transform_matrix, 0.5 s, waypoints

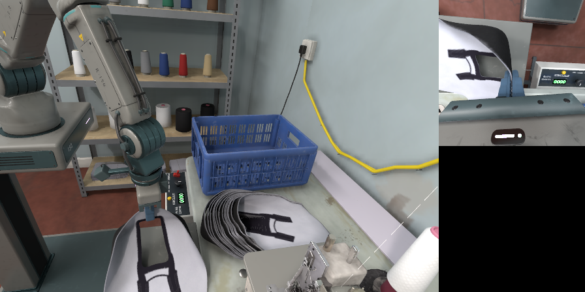R 412 -316 100, -2 5 -100, -16 99 5, 2. Camera 466 -766 553, 21 84 -49, 98 -20 7
matrix: -0.988 -0.156 -0.015 0.412 -0.157 0.986 0.053 -0.316 0.007 0.054 -0.999 0.100; gripper: 0.002

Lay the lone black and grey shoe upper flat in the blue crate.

matrix: -0.964 -0.262 0.034 0.421 -0.264 0.953 -0.148 -0.310 0.007 -0.152 -0.988 0.287; gripper: 0.000
